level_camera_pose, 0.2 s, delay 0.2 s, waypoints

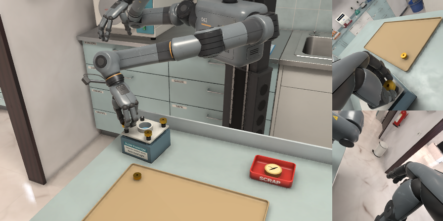R -216 382 1343, -1 100 0, -78 -1 -62, 96, tips 17 -13 122, 29 106 123, 6 107 125, -18 107 121. L -162 587 976, 0 100 0, -66 0 75, 18, tips 17 -30 123, 25 -65 124, 6 -65 124, -13 -42 57. Base. Camera 1570, -2 49 87, 100 3 0
R446596586499600500422499438096t500500500i500500500m500500500r500500500 L459647494500600500434500575018t500500500i500500500m500500500r500500500 B500500500

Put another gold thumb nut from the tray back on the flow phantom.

R446596586500600500422500438096 L459647493501600500435500576004t501489497i499506498m500504498
